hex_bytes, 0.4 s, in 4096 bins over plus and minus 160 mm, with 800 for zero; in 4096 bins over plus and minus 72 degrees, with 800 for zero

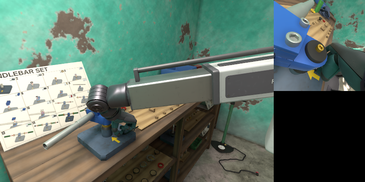R -49 403 551, 1 100 0, 67 0 74, 0, tips 19 39 104, 21 52 102, 7 32 70, -8 29 64, -17 31 56. Base. Camera 433, 1 36 93, 100 -2 0

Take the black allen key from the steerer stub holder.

800802859800800800FFF7F57C9827806813810800800800800800800800800800800800800
